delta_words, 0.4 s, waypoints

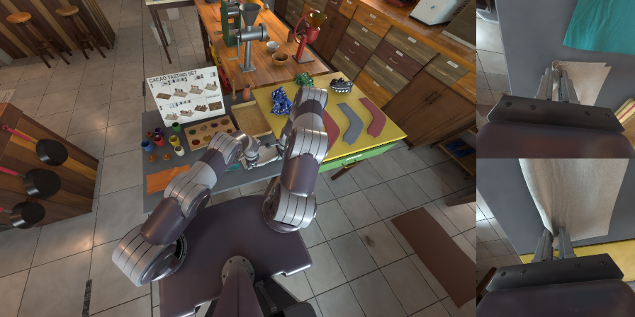R 244 829 478, 1 100 0, -30 0 96, 16. L 64 829 415, 1 100 0, -29 0 96, 16. Base. Camera 845, 0 87 49, 100 0 0

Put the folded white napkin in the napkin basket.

R right 0 tipaway 0 close 7 L right 0 tipleft 1 close 8 B499500500
